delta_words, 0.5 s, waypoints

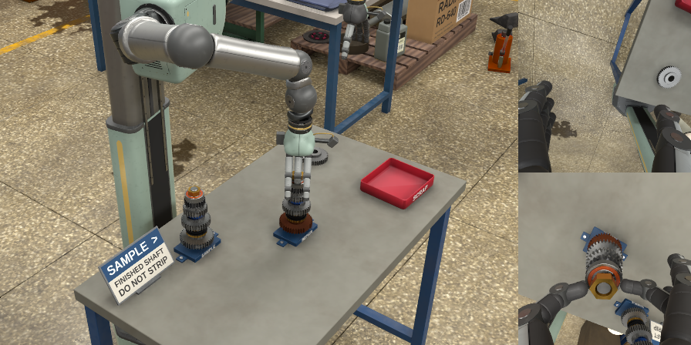R 102 1045 1532, 0 100 1, -7 1 -100, 37, tips 0 -29 130, 23 84 142, 0 26 131, -23 85 142. L 300 943 2132, 0 100 0, -43 0 -91, 126, tips 0 76 145, 23 -74 147, 0 -74 147, -23 -74 147. Base. Camera 2048, 0 56 83, 100 0 0

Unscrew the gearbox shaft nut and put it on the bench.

R left 1 cw 61 open 4t500499499i500518487m500503500r500517487 L right 0 tipaway 0 B500500500
